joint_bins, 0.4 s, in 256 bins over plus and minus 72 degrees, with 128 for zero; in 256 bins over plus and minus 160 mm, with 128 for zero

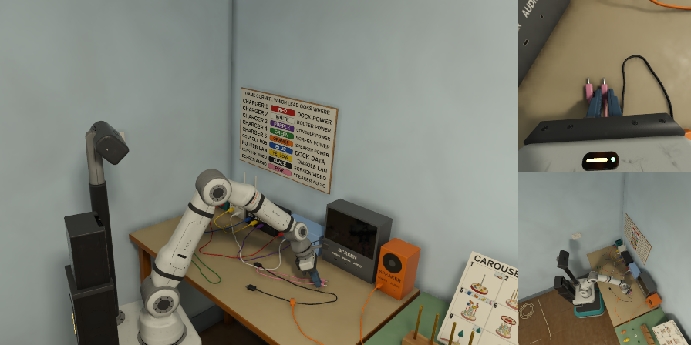R joints 6 22 109 -28 30 55, 620 -114 15, 33 -28 -90, -64 -77 0, 11. Torso joints 282. Base. Camera -265 -1194 970, 46 81 -36, 87 -49 3

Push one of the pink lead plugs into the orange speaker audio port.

124 114 125 130 142 126 0 128 128 128 128
